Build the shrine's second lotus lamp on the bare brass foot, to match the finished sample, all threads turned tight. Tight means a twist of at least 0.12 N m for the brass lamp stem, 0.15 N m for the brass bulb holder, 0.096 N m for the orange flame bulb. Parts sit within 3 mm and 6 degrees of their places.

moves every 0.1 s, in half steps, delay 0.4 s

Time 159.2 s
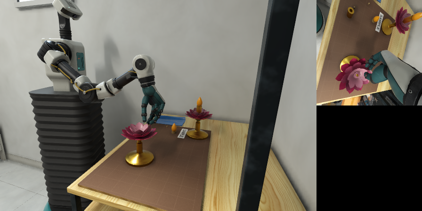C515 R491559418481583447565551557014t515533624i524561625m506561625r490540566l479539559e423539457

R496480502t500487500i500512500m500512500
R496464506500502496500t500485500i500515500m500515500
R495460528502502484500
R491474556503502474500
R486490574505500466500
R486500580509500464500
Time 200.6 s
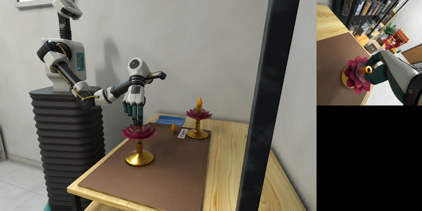C515 R483559410500600500500500400019t515529624i524563626m506563626r490543556l478541551e417549460

R498496502500390500500t500497500i500504500m500505500r500498506l501498505
R498496502500390500500m501501500r500499504
R498494504502392498500r500500503
R498494504502392498500r500500502l500501503
R496494502502390498500r500500502l500500504
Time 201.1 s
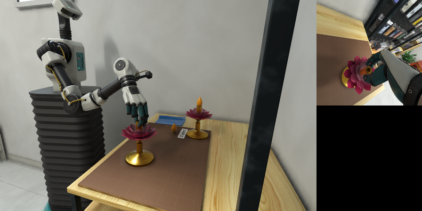C515 R483559410499600500565500424035t515522624i524572625m506572625r490541558l478539553e400553445

R498494502502390500500r500500502l500500503
R500494500502392500500r500500502
R500494500502392498500r500500502
R500496500502394498500r500500502
R500496502502402500500
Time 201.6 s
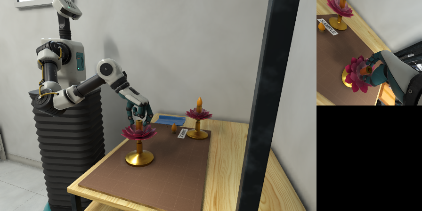C515 R482559410499600499600501506034t515522624i524572626m507572625r490540563l478539559e389542426

R498494506502430500500
hold
R494496502498492500500
hold
hold
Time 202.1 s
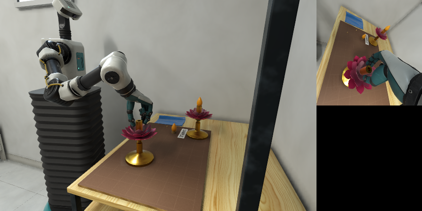C515 R483559410500600500557500582034t515522624i524571626m507572625r490540566l478539559e408531430

R500496504500500500500t500509500i499490500m500490500
Rt501503500i499498500m500498500
Rt500502500i500497500m500498500
Rt500504500i500494500m500494500
Rt500504500i500494500m500495500
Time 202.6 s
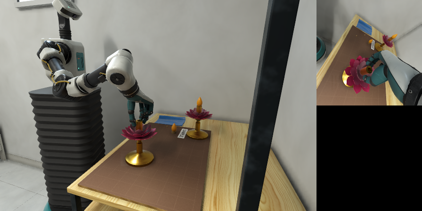C515 R482559410500600500554500584034t515522624i524571626m507572625r490540566l478539559e409530431

Rt500504500i500494500m500494500
Ri500497499m499498499
Rt501507498i499495498m499496498r500500498l501500499
R496496500t501512497i499494498m499494497r500500497l501500497
Ri499494498
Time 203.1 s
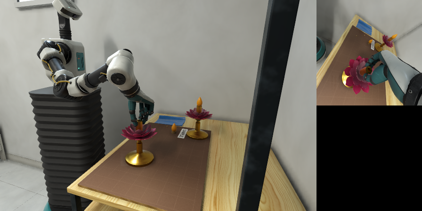C515 R483559410500600500554500584021t515528625i524563626m507564626r490540566l478539559e409530431

R496496500500514500500t501511497r500500497
R498496500500550500500r500500497l501500498
R496496502498582500500l501501498
R496496502498600498500i498493498r500500497l500500498
R496496504500606498500l500500498
R498496504500608498500r500501497l500500498
